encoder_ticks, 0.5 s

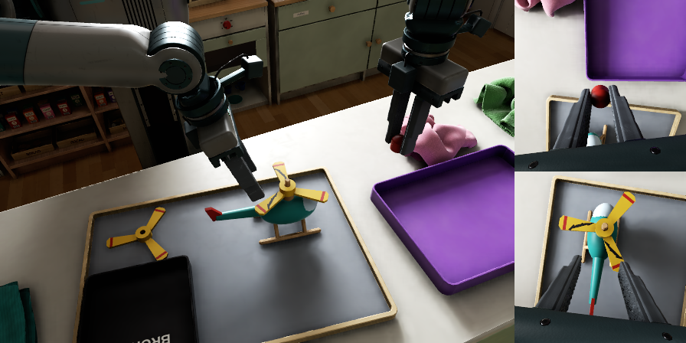R joints 104 3 -101 89 -74 62 -5, 565 182 874, 1 31 -95, 100 -4 -1, 54. L joints 123 62 -124 99 104 -84 136, 574 454 896, 0 -1 -100, 97 23 0, 26. Torso joints 564. Camera 1016 108 1349, -70 13 -71, 25 97 -6
3227,2077,895,3055,1203,2753,1992,54,3446,2753,640,3179,3233,1098,3591,26,564

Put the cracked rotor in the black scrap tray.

3251,1840,865,2752,1277,2966,1921,54,3457,2776,629,3132,3225,1079,3525,0,564
